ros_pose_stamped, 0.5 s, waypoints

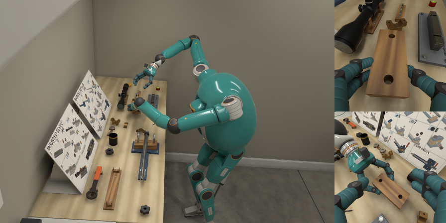R 449 -330 202, 67 47 -58, 58 -82 -1, 72, tips 0 -45 145, 12 44 146, -12 44 146. L 481 -270 55, -8 -79 -61, -100 10 0, 50, tips 0 32 145, 12 -34 147, -12 -35 146. Base. Camera 867 1662 1186, -26 -83 -50, -96 26 7
right_pose: {position: {x: 0.4487, y: -0.3301, z: 0.2015}, orientation: {x: -0.847, y: -0.266, z: -0.438, w: 0.142}}
right_gripper: {position: 0.0718}
right_thumb: {thumb_x: 0.0000, thumb_y: -0.0452, thumb_z: 0.1453}
right_index: {index_x: 0.0115, index_y: 0.0438, index_z: 0.1464}
right_middle: {middle_x: -0.0115, middle_y: 0.0437, middle_z: 0.1465}
left_pose: {position: {x: 0.4811, y: -0.2705, z: 0.0551}, orientation: {x: 0.604, y: -0.665, z: 0.295, w: 0.325}}
left_gripper: {position: 0.0501}
left_thumb: {thumb_x: 0.0000, thumb_y: 0.0323, thumb_z: 0.1446}
left_index: {index_x: 0.0115, index_y: -0.0345, index_z: 0.1465}
left_middle: {middle_x: -0.0115, middle_y: -0.0351, middle_z: 0.1457}
base: {forward: 0.0000, left: 0.0000, turn_left: 0.000}

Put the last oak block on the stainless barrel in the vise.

right_pose: {position: {x: 0.4488, y: -0.3302, z: 0.2010}, orientation: {x: -0.847, y: -0.266, z: -0.437, w: 0.142}}
right_gripper: {position: 0.0721}
right_thumb: {thumb_x: 0.0000, thumb_y: -0.0449, thumb_z: 0.1453}
right_index: {index_x: 0.0115, index_y: 0.0437, index_z: 0.1464}
right_middle: {middle_x: -0.0115, middle_y: 0.0435, middle_z: 0.1465}
left_pose: {position: {x: 0.5271, y: -0.1398, z: 0.1340}, orientation: {x: 0.763, y: -0.464, z: 0.386, w: 0.231}}
left_gripper: {position: 0.0355}
left_thumb: {thumb_x: 0.0000, thumb_y: 0.0087, thumb_z: 0.1377}
left_index: {index_x: 0.0115, index_y: -0.0110, index_z: 0.1406}
left_middle: {middle_x: -0.0115, middle_y: -0.0199, middle_z: 0.1432}
base: {forward: 0.0000, left: -0.0001, turn_left: 0.000}
